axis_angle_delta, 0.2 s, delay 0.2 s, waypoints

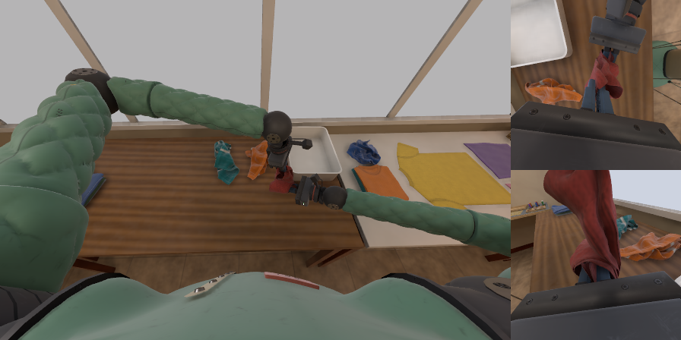R 525 -115 179, 40 89 -23, 92 -38 12, 4. L 536 -110 290, 8 -24 -97, -91 38 -17, 4. Base. Head 0 52. Camera 137 -4 795, 61 0 -79, 0 -100 0

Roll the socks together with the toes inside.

right position: 0.0 0.1 0.0; rotation: 0.41 0.88 -0.23 23.3; gripper: 0.0
left position: -0.9 0.6 -1.4; rotation: -0.53 -0.82 0.21 7.4; gripper: 0.2
base: 0.0 -0.1 0.0
head: 0.1 -0.1
